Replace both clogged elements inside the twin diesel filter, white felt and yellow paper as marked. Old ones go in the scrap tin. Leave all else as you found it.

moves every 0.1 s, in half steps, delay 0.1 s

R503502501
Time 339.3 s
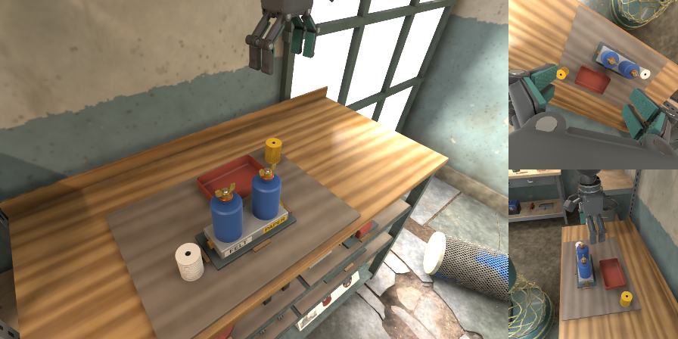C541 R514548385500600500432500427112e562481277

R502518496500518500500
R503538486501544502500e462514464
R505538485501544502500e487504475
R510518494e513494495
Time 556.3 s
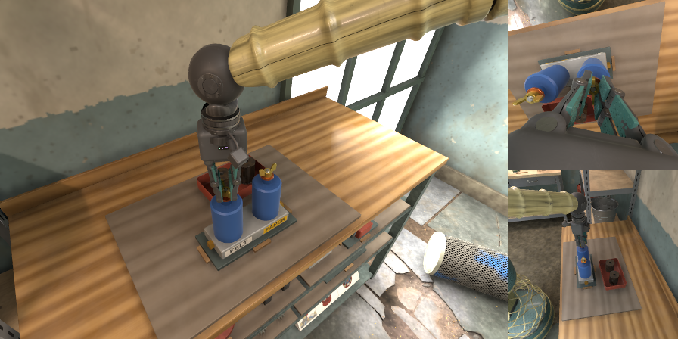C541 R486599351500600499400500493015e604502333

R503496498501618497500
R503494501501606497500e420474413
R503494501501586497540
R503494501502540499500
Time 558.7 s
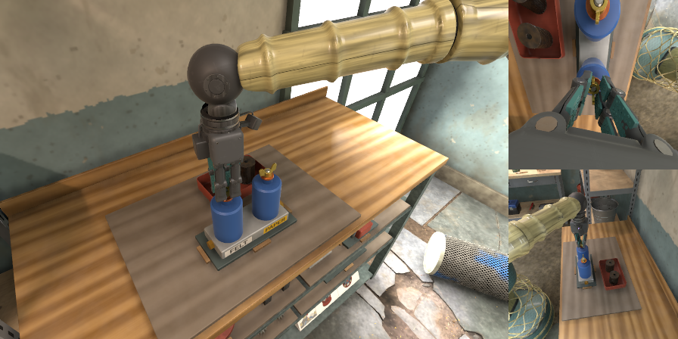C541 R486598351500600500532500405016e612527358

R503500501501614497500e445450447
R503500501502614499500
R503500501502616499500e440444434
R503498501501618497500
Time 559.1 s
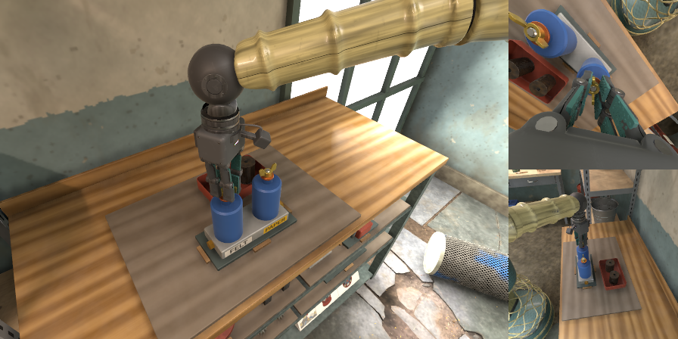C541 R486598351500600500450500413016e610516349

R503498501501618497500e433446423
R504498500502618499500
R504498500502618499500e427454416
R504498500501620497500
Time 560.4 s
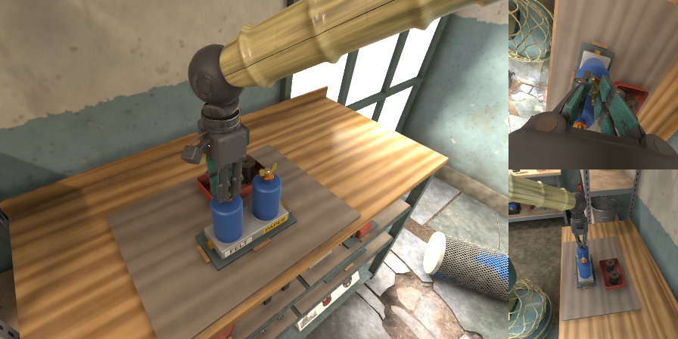C541 R486599351500600500440500580015e593492311

R504496500500448500500
R503498501500418500500e492534553
R501504502500394500500
R504506502498384501500e497552574
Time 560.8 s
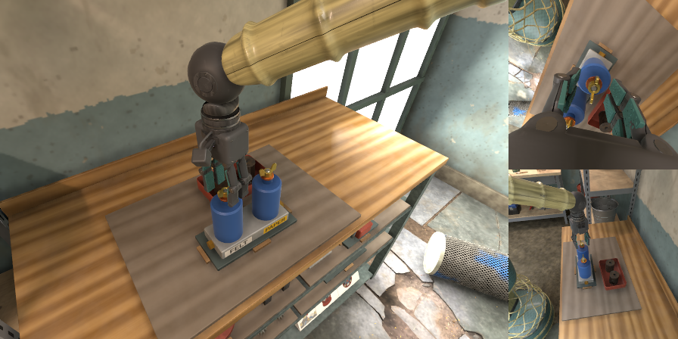C541 R486598351500600500416500554056e597494319

R503504501498382501500
R503502501498382501500e489556567
R503502501500382500500e485558565
R504504502501382502500
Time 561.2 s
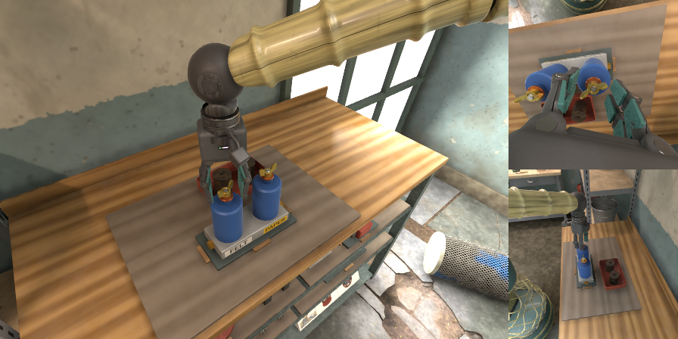C541 R486598351500600500405500469056e605505336

R503504501498382501500e475560552
R502502499498386501500
R501502502498388501500e467558543
R503502501498388501500
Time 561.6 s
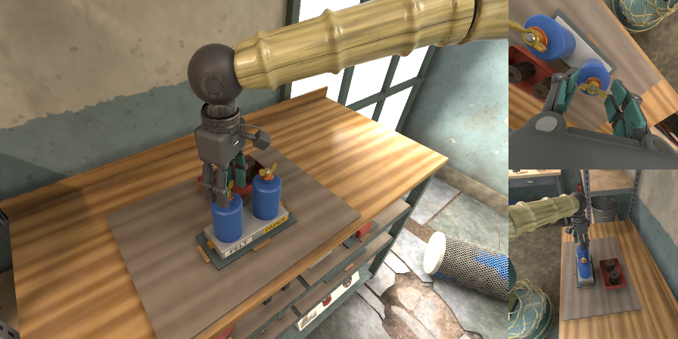C541 R486598351500600500464500407056e610517349

R503504501498388501500e462554534
R502502499501402502500
R502502499501424502460e458536516
R503502498500472500460
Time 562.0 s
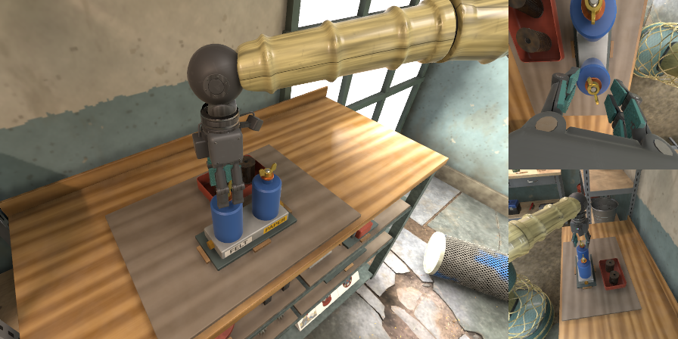C541 R486598352500600500542500409056e612528358

R503502501499524498460
R502500499500570500468e452466466
R502500499500598500500
R503498501500610500500e448446447
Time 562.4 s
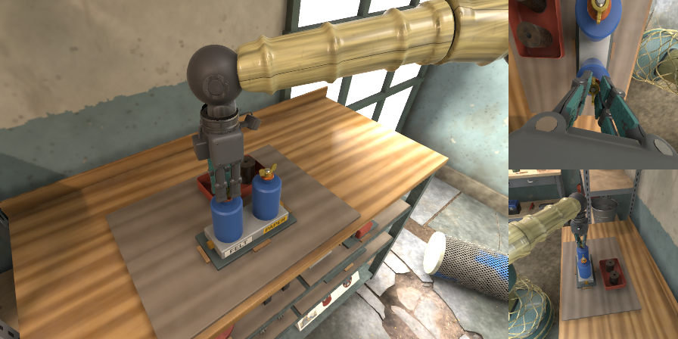C541 R486599351500600500533500406016e611527358

R503498501502614499500
R503498501502614499493e443446439
R503498501501616497500
R503498501501618497500e435446429
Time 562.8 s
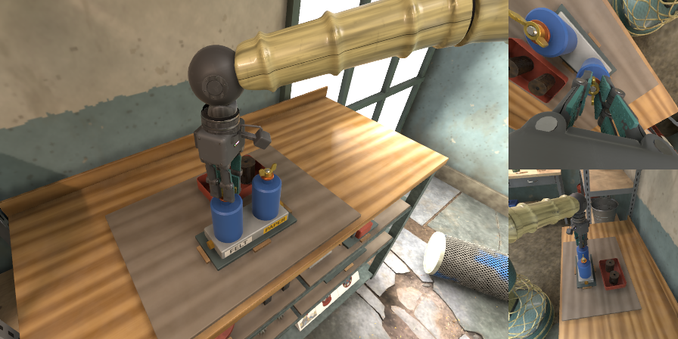C541 R486599351500600500452500412016e609515348

R503498501502620499500
R504496500502620499500e430450418
R504496500501618497500
R504496500501618497500e421458410
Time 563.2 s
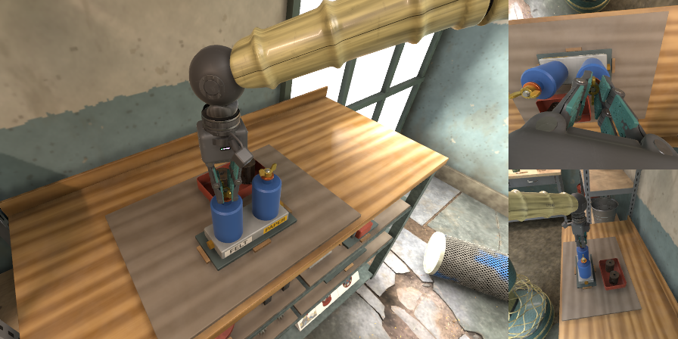C541 R486599351499600500401499483016e605503334

R504496500501618497500
R504494500501604497500e420470413
R504494500501584497540
R504494500502540499500
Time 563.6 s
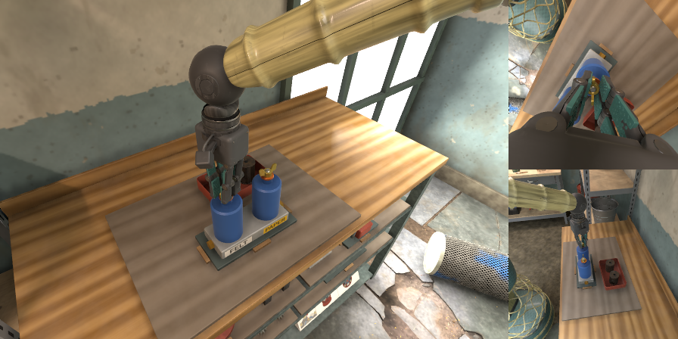C541 R486599351499600500422500562016e597494318

R504498500502486499500
R504504502500436500500e484530540
R504504502500402500500
R504502502498386501500e497550574
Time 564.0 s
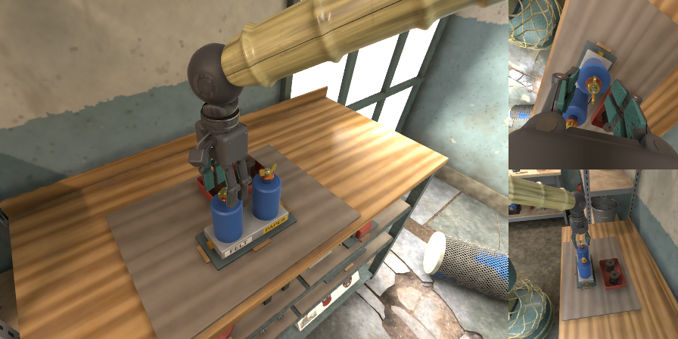C541 R486598351500600500420500560056e597494318

R502502499500382500500e494554576
R501504502500382500500
R503504501500382500500e483558561
R503502501498384501500
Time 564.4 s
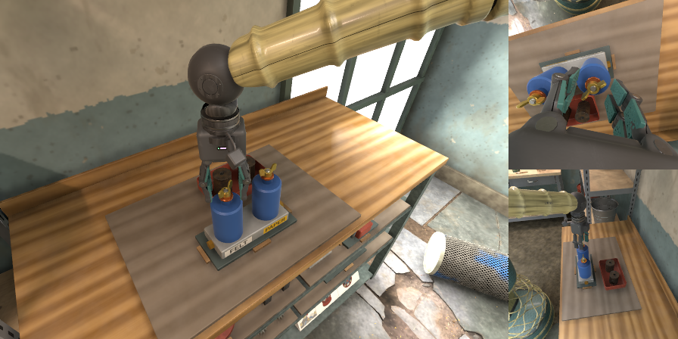C541 R486598351500600500403500477056e605504335

R503502501498384501500e477560555
R503504501498384501500
R503504501498384501500e468556544
R503502501500386500500e465556539
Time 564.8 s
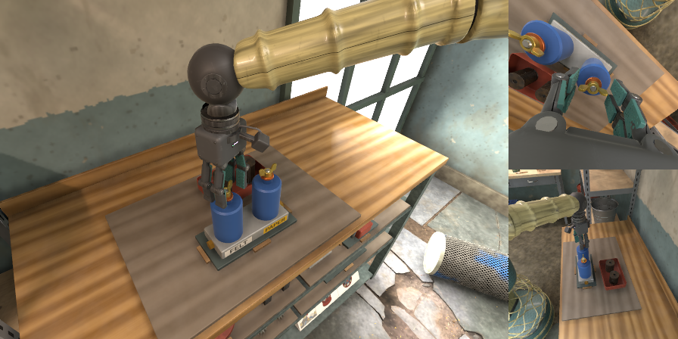C541 R486598351500600500456500410056e610516349

R503502501501388502500
R502504499498396501500e460550526
R502502499498414501500
R503502501500450500460
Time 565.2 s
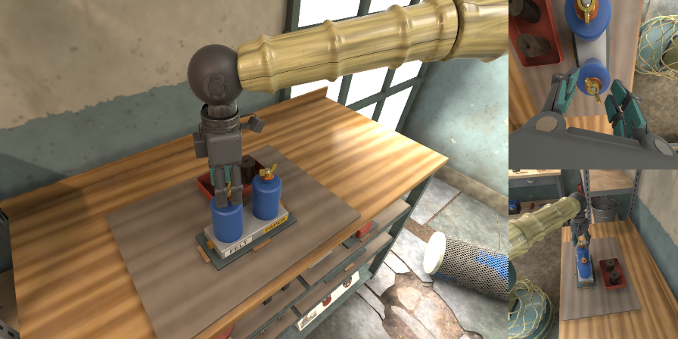C541 R486598351500600500536500407056e611528358

R503500501500504500460e454498490
R502500499500554500460e453478476
R502502499500590500477
R503500501502608499500e449448449
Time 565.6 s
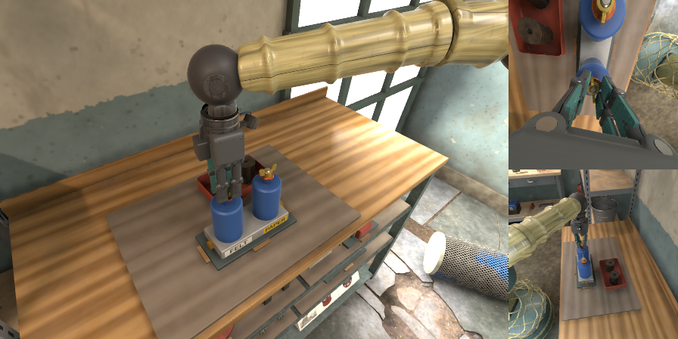C541 R486599351500600500540500408016e611529359

R503500501502612499500
R503500501502614499493e444446440
R504500500501616497500
R504500500501618497500e438444430
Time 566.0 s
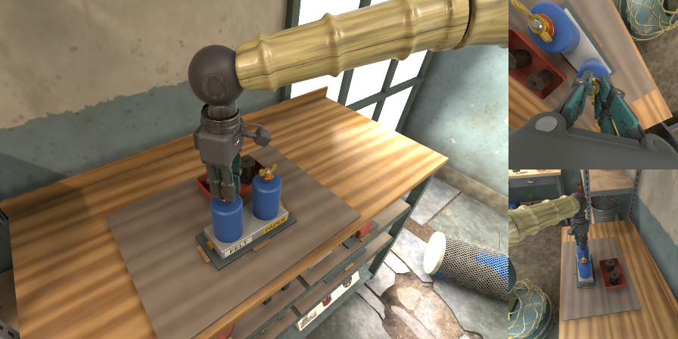C541 R486599351500600500459500409016e610517350

R504498500501618497500
R504498500501618497500e430448421
R504498500501618497500
R504498500501620497500e422454411
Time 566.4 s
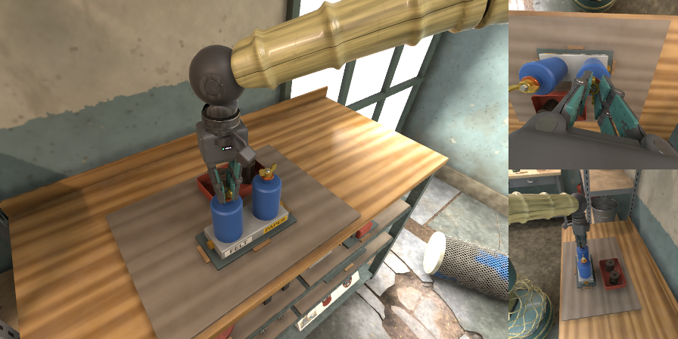C541 R486599351499600499404499473015e606505337

R504496500501620497500
R504496500501612497500e418468409
R504496500501594497500
R504496500501568497500
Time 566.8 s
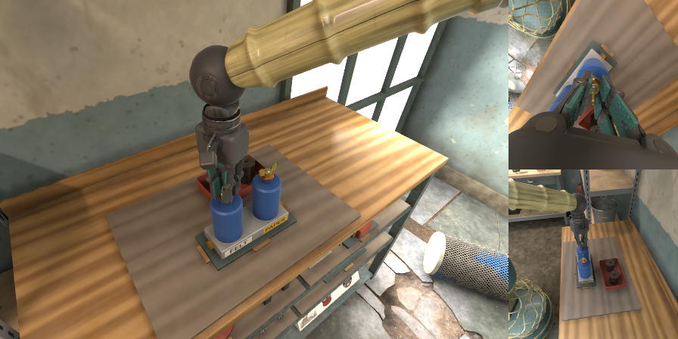C541 R486599351499600500418500557015e598495320

R504496500501534497500
hold
R504496500500500500500
hold
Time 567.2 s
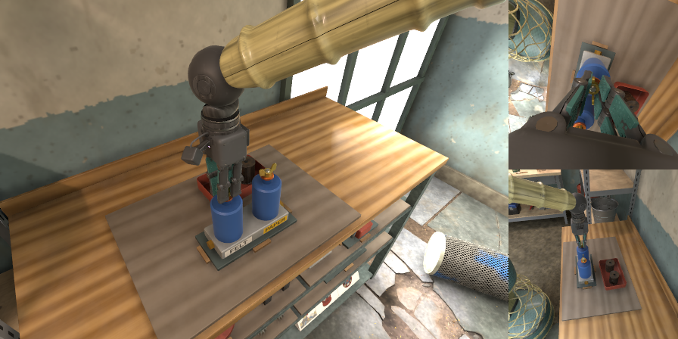C541 R486599351500600500440500580015e594492312

R504496500500500500500
R504496500500492500540
R503496501500472500500e474518515
R503496501500444500500
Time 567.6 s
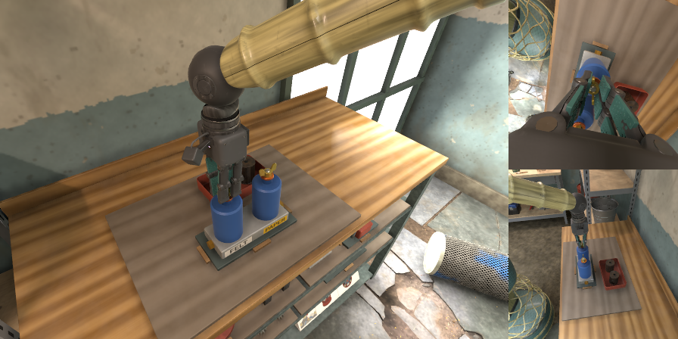C541 R486599351500600500436500577022e594492313

R504502502500412500500e492536556
R503504501500390500500
R503504501498384501500e495552573
R503504501498382501500
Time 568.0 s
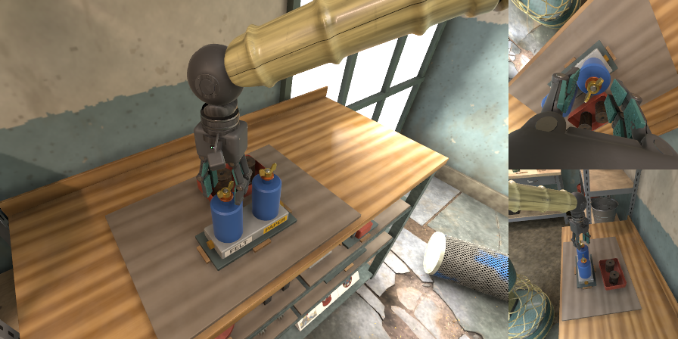C541 R486599351500600500402500519055e600498325

R502504503498382501500e488558565
R503502501498382501500
R503502501499382503500e479560554
R502502499501384502500e475560552
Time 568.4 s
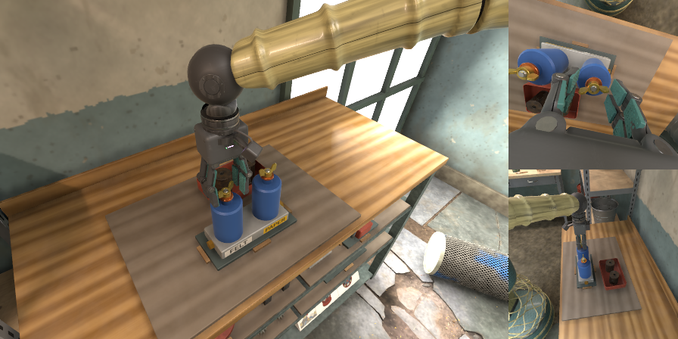C541 R486599351500600500423500436056e607509341

R504502500500386500500
R503502501498386501500e465556539
R503502501498388501500
R503504501498390501500e460552531
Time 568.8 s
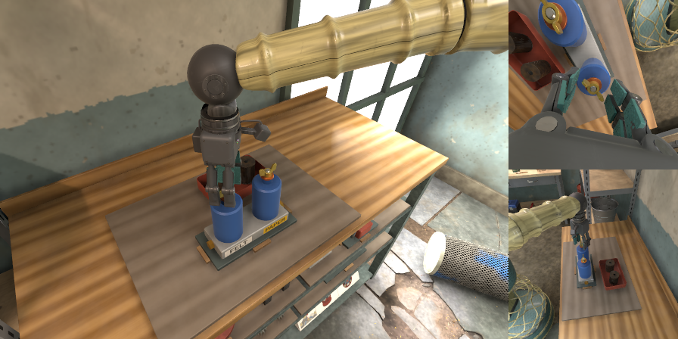C541 R486599352500600500499500400056e611521354

R502502499501406502500
R503502501501432502460e456532512
R503502498500482500460
R502502499500534500460
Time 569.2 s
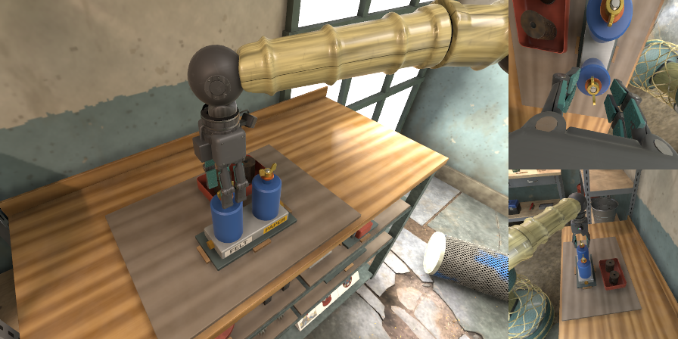C541 R486599352500600500556500417048e612531361

R502500499500578500472e451464464
R503500501500602500500
R503500501500612500500e448446447
R503498501501614497500e444446445
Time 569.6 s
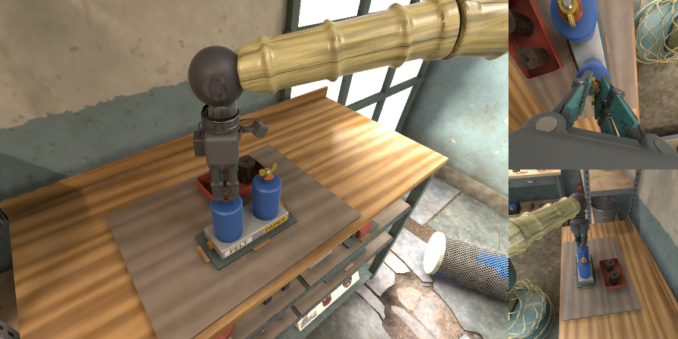C541 R486599351499600500499500400016e611525356

R503498501501616497500
R503498501501616497500e439444432
R503498501502618499500e438448430
R503498501502618499500
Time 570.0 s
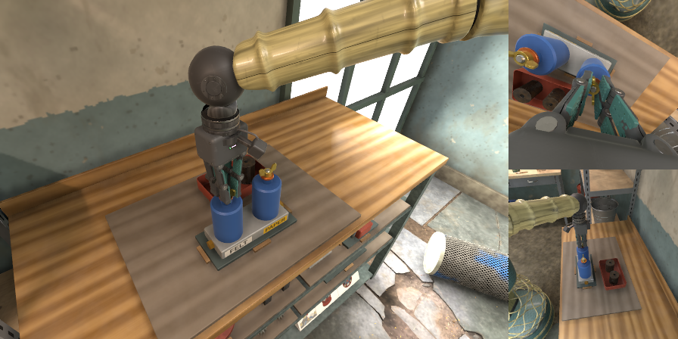C541 R486599351500600499423499436015e608513345

R503496501501618497500e428448417
R503496501501618497500e424454415
R503496501501618497500e422458411
R503496501501618497500
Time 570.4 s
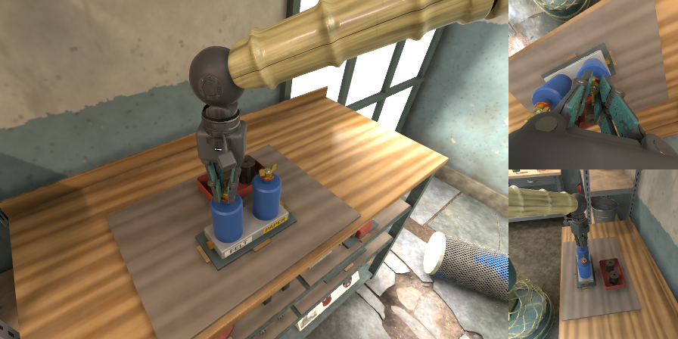C541 R486599351499600499402499520015e603501331

R503496501501602497500e422472416
R503494501502578499540
R503494501502528499500
R503496501502474499500
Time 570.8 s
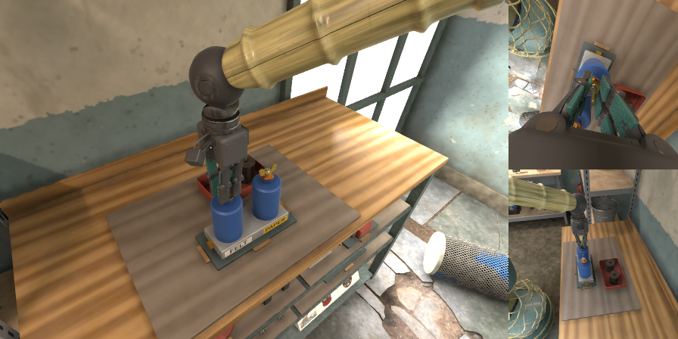C541 R486599351499600500435500576021e595494316

R504504502500428500500e485532546
R504506502500398500500
R504502502500384500500e496552572
R502500499498382501500
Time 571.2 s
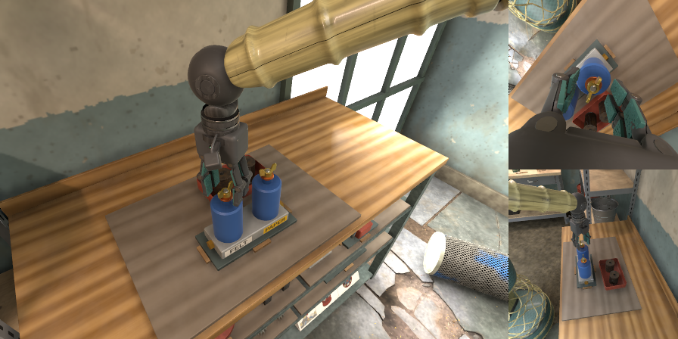C541 R486599351500600500404500528056e600497324

R503502501498382501500e489558567
R503504501498382501500
R504504500500382500500e478558557
R503502501501382502500
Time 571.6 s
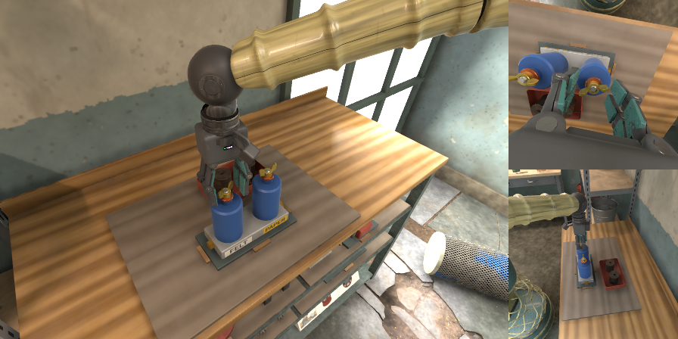C541 R486599351500600500418500443056e607509341

R503502501498384501500e472558547
R503502498498388501500
R503504501498388501500e466556537
R502502499498388501500
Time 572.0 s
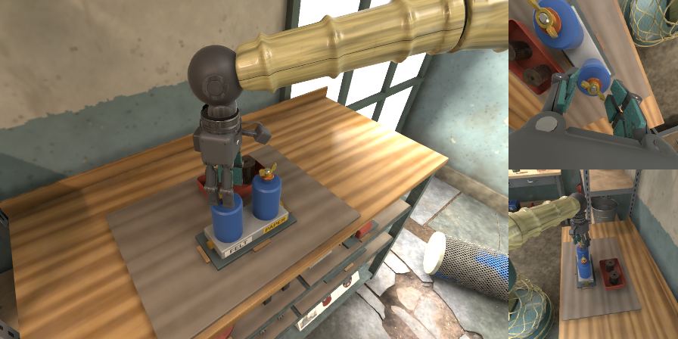C541 R486599352500600500490500400056e611521353

R503504501498400501500e460550526
R503502501501416502460
R503502501501460502460
R502500499500514500460e453496488
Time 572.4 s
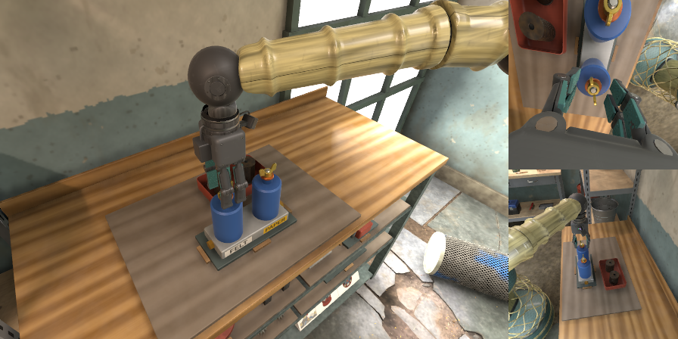C541 R486599352500600500555500417046e612531361

R503502498499560498474
R503502501500592500500e450456460
R503502501502608499500
R503500501501612497500e446446444
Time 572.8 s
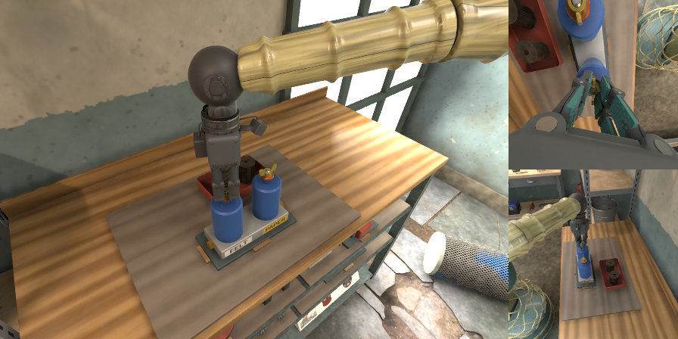C541 R486599351499600500509500400016e611527358

R503500501501614497500e445450442
R503500501502614499500
R503500501502612499500e438446435
R503500501501612497500
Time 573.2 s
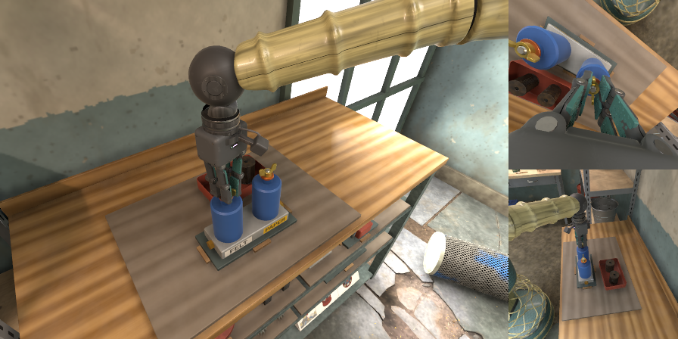C541 R486599351499600499431499428016e609515347

R503498501501612497500e433450426
R503498501501612497500
R503498501501612497500e426456418
R503498501502612496500e424460415
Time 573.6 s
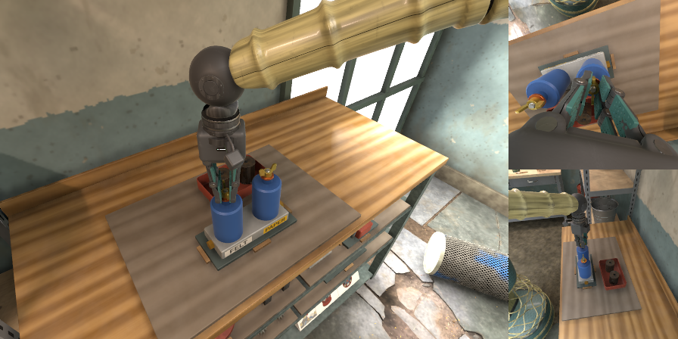C541 R486599351499600499400499503016e604504334

R503498501502612496500
R503496501502612499500e419468406
R503496501502612499500
R503496501502612499500e413480405
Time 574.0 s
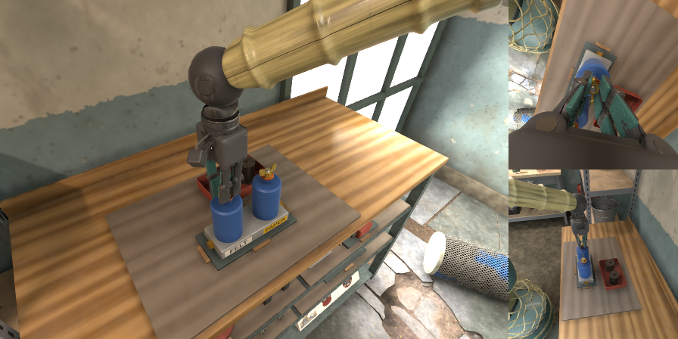C541 R486600351500600499436500577016e596495318

R503496501502600499500
R503502498500500500500
hold
hold
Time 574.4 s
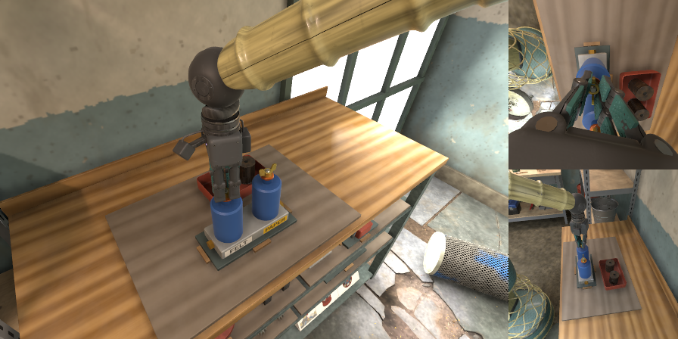C541 R486600351500600500466500594015e590491307

hold
hold
R502502499500496500540
hold
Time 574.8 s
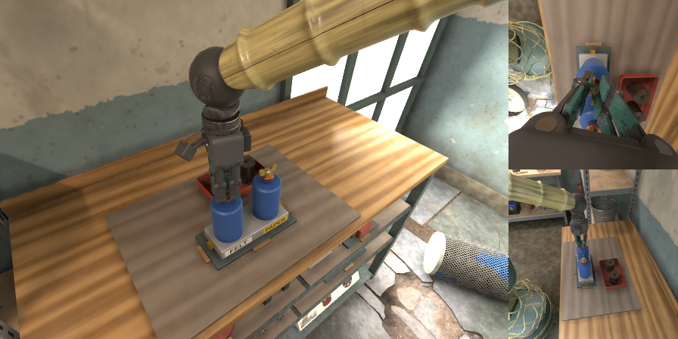C541 R486600351500600500464500593015e591491308

R502500499
hold
hold
hold
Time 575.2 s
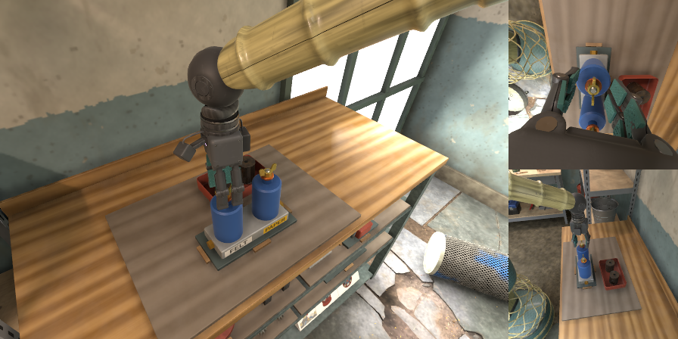C541 R486600351500600500463500593055e591491308

hold
hold
R504480500e470508492
R503456501499502498500
R504434502
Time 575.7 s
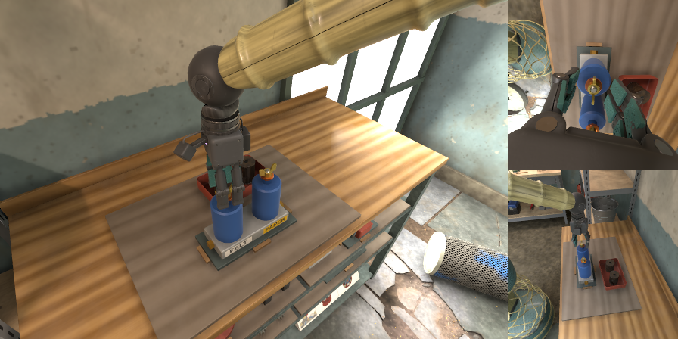C541 R486598351500600500463500593055e592491308

R505422497500502500500
R519412477e500482461
R535408456498500501540e515476451
R546414447498500501540e518474445
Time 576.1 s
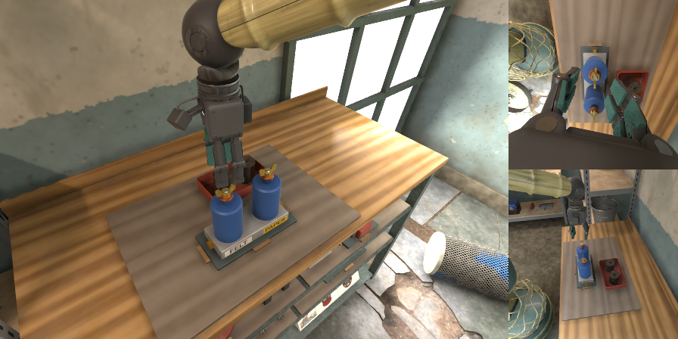C541 R487582349500600500464500593055e597487303

R542426449500500500540e511478447
R526450469499500498536
R511474491
R504492502
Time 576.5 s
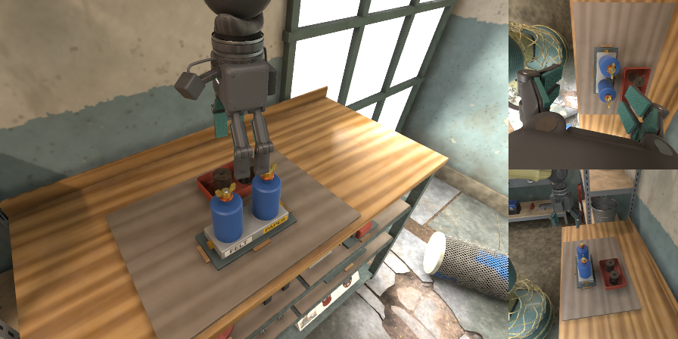C541 R495566339500600500464500593109e608481294

R502500503500500500500
hold
hold
R503502501
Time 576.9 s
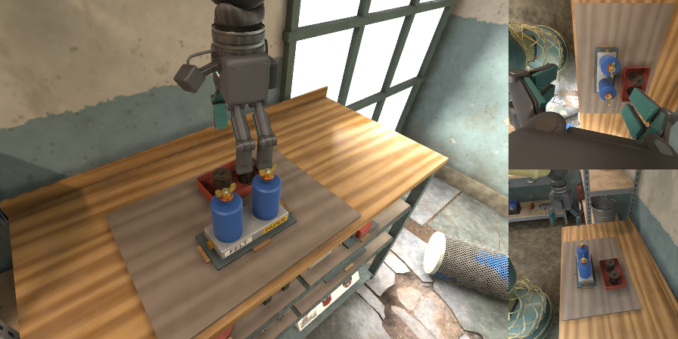C541 R495564339500600500464500593112e608481294

hold
hold
hold
hold
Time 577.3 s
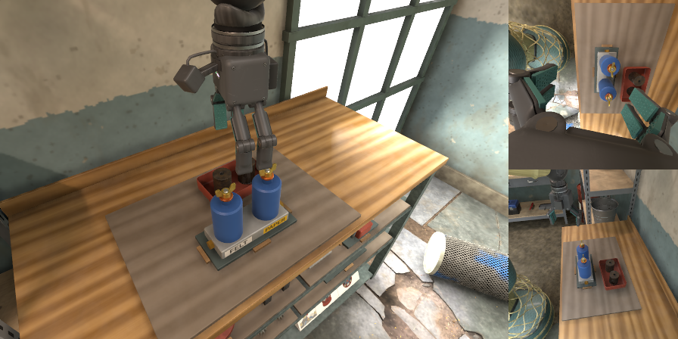C541 R495564339500600500464500593112e608481294

hold
hold
hold
hold
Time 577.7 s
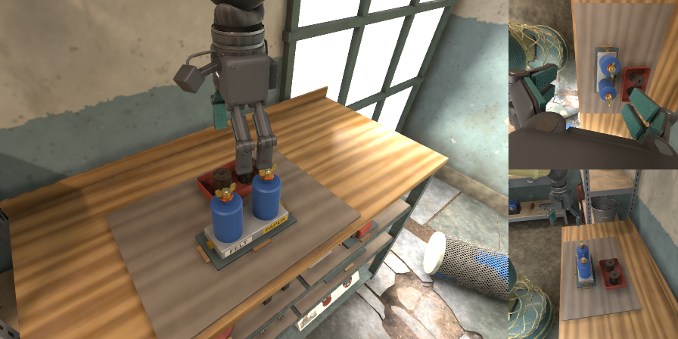C541 R495564339500600500464500593112e608481294

done
